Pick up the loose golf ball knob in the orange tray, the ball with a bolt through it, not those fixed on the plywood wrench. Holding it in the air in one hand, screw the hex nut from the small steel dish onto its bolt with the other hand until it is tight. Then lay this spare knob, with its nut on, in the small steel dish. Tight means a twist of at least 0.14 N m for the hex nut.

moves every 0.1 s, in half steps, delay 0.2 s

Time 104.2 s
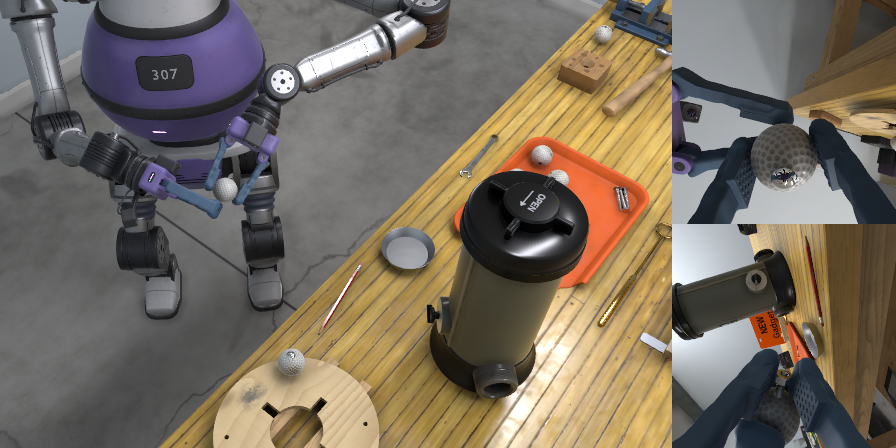C550 R453731458591522464501584555010e360758533 L455728464458549424588541478038e545691549

L500498500466540438500e495458496
L500498500466540438500
L500498500466540438500
L500500500467540440500
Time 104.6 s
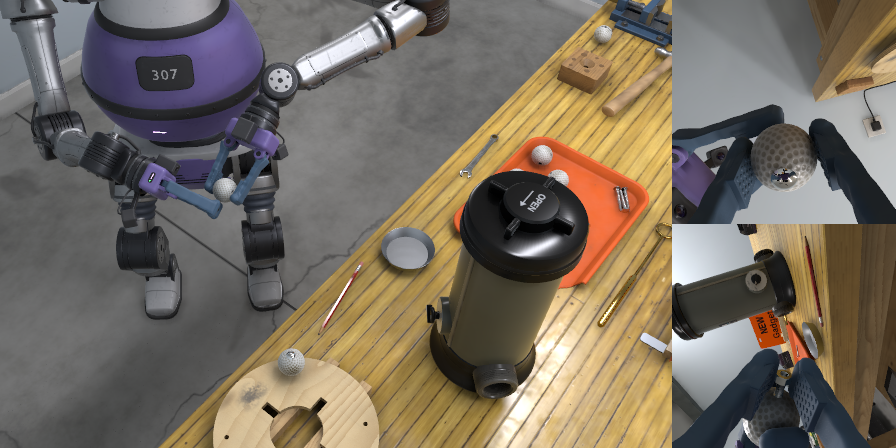C550 R453731458591522464501584555010e360758533 L456728464458550424584490447038e544684548

L501500502467540440500
L501500502466540438500
L500500500466540438500
L500500500468538441500
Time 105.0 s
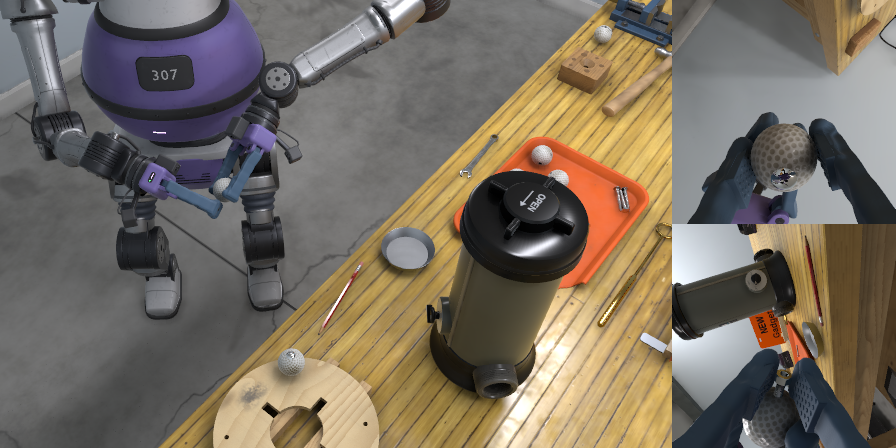C550 R453731458591522464501584555010e360758533 L456728464458550424550443435038e543676548

L500500500474530452500e484458495
L501500502482520466500
L501500502491510482500
hold
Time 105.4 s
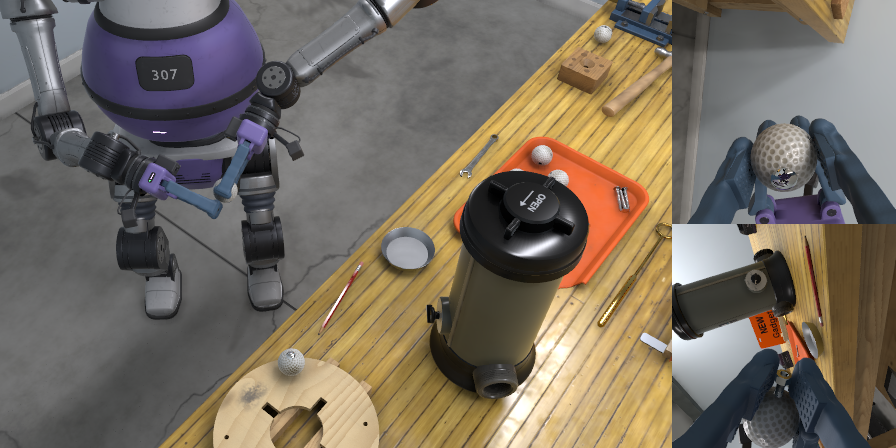C550 R453731458591522465501584555010e360758533 L455728464458549424506418443038e540668547

hold
R499500498500498500510
R497498500500498500509
hold
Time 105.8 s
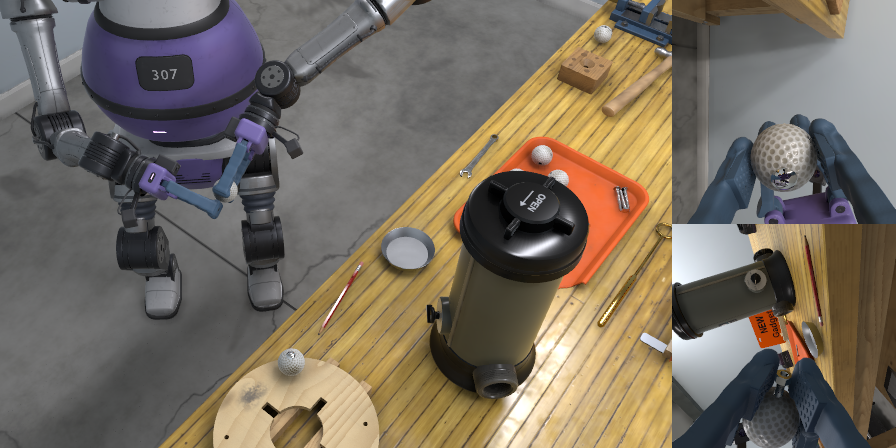C550 R453731458591522465501584555010e360758533 L456728464459550424501417445038e539666546

hold
hold
hold
L500498500504498505500
L500498500518478534500
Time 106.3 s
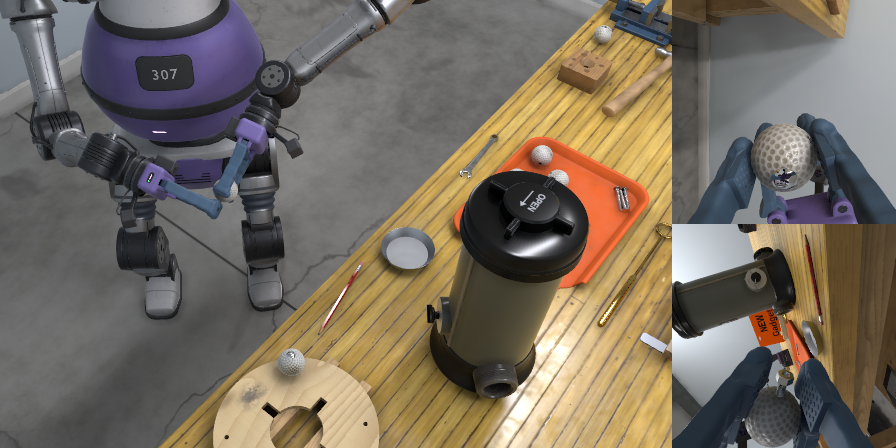C550 R453730458591522465501584555019e360757533 L456728464459550424501417445038e539665546

L499500498535458566500
L500502500543450580500
L500500500544448582500
L498498501543448580500
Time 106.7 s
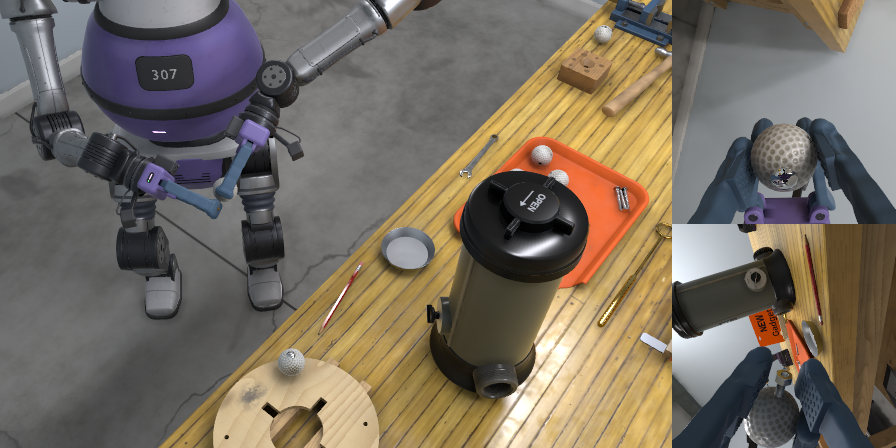C550 R453730458591522465500584555019e360757533 L455728464458550424530429437038e541671547

L498498501543448580500
L500500500543448580500e509544506
L500500500544448582500
R500502500 L500500500544448582500
